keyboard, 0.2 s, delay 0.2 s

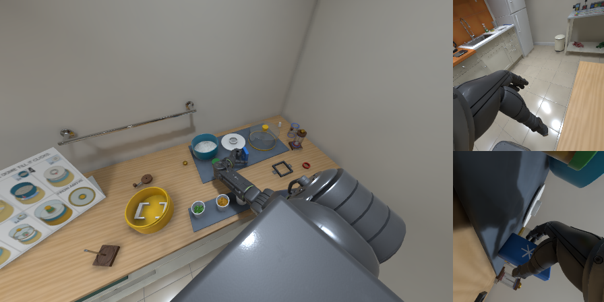R 99 669 544, 90 34 27, -29 0 96, 62, tips 13 1 105, 20 76 106, 6 76 105, -8 34 55, -18 33 50. L -460 437 -91, -39 91 15, 24 -5 97, 81, tips 13 10 103, 18 -89 104, 3 -90 105, -11 -90 102, -24 -88 86. Base. Head -40 49. Camera 722, 0 75 66, 100 0 0

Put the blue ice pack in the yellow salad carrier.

R> index 0 -3 0 middle 0 2 0
